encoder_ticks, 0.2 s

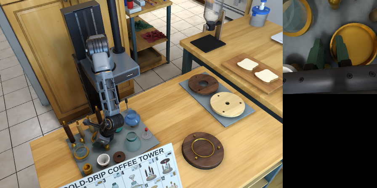R joints 17 57 83 -41 58 -48, 508 -242 910, -30 -49 -82, -85 53 0, 24. Torso joints 592. Base. Camera 1207 -319 1837, -65 32 -69, 50 86 -7
2237,2694,2991,1587,2710,1507,24,592,0,0,2048

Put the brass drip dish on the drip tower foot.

2236,2713,2983,1581,2701,1516,24,592,0,0,2048
